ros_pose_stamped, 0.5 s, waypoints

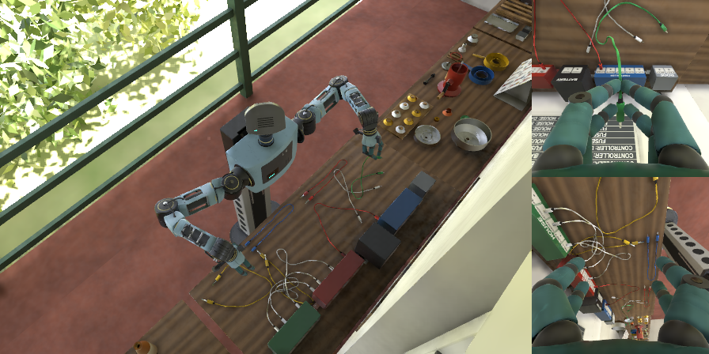R 299 -409 1137, 4 27 -96, -98 18 0, 88, tips 19 -52 131, 19 52 131, -19 52 132, -19 -52 132. L 382 366 1147, 35 1 -94, 0 100 1, 0, tips 18 6 132, 19 -5 133, -19 -11 131, -19 12 132. Base. Camera 777 -664 2594, -40 35 -85, 72 70 -5
right_pose: {position: {x: 0.2993, y: -0.4093, z: 1.1371}, orientation: {x: -0.635, y: 0.760, z: 0.088, w: 0.103}}
right_gripper: {position: 0.0878}
right_thumb: {thumb_x: 0.0185, thumb_y: -0.0519, thumb_z: 0.1311}
right_index: {index_x: 0.0186, index_y: 0.0521, index_z: 0.1312}
right_middle: {middle_x: -0.0186, middle_y: 0.0522, middle_z: 0.1316}
right_ring: {ring_x: -0.0186, ring_y: -0.0523, ring_z: 0.1316}
left_pose: {position: {x: 0.3821, y: 0.3662, z: 1.1472}, orientation: {x: 0.001, y: 0.984, z: 0.003, w: 0.179}}
left_gripper: {position: 0.0000}
left_thumb: {thumb_x: 0.0183, thumb_y: 0.0064, thumb_z: 0.1316}
left_index: {index_x: 0.0186, index_y: -0.0053, index_z: 0.1325}
left_middle: {middle_x: -0.0186, middle_y: -0.0113, middle_z: 0.1312}
left_ring: {ring_x: -0.0186, ring_y: 0.0123, ring_z: 0.1316}
base: {forward: 0.0000, left: 0.0000, turn_left: 0.000}

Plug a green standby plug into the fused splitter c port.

right_pose: {position: {x: 0.2990, y: -0.4090, z: 1.1372}, orientation: {x: -0.636, y: 0.760, z: 0.088, w: 0.103}}
right_gripper: {position: 0.0881}
right_thumb: {thumb_x: 0.0187, thumb_y: -0.0521, thumb_z: 0.1310}
right_index: {index_x: 0.0186, index_y: 0.0526, index_z: 0.1310}
right_middle: {middle_x: -0.0186, middle_y: 0.0527, middle_z: 0.1309}
left_pose: {position: {x: 0.3826, y: 0.3444, z: 1.2714}, orientation: {x: 0.000, y: 0.929, z: 0.002, w: 0.369}}
left_thumb: {thumb_x: 0.0183, thumb_y: 0.0029, thumb_z: 0.1295}
left_index: {index_x: 0.0186, index_y: 0.0015, index_z: 0.1287}
left_middle: {middle_x: -0.0186, middle_y: -0.0064, middle_z: 0.1296}
left_ring: {ring_x: -0.0186, ring_y: 0.0061, ring_z: 0.1297}
